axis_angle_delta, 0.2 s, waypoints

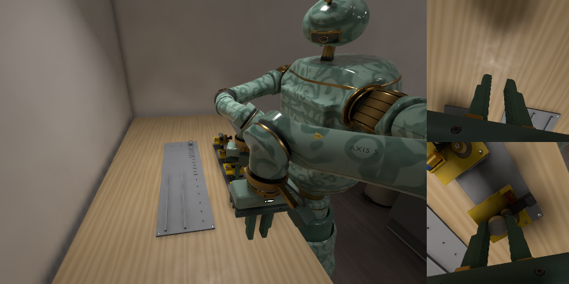R 377 119 84, 0 1 -100, -94 35 0, 23. L 429 366 147, 0 -1 -100, 100 0 0, 18. Base. Camera 567 620 495, -16 -87 -47, -99 17 1

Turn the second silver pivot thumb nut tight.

right position: 0.0 0.0 -0.1; gripper: 0.0
left position: 0.0 0.0 0.0
base: 0.0 0.0 0.0
